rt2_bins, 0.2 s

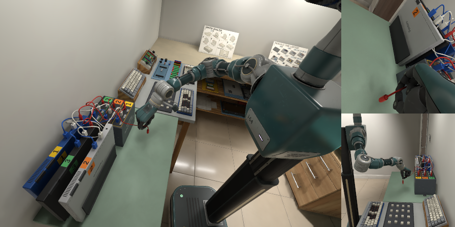R 453 -211 96, 6 -6 -100, 72 69 0, 0, tips 16 42 107, 19 51 108, 7 45 63, -10 43 56, -22 42 51. Base. Camera 440 329 716, -14 -72 -68, -99 4 16

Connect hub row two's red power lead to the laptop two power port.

0 127 129 125 135 134 122 255 128 128 128 128 128 128 128 128 128 128 128 128 128 128 128 128 128 128
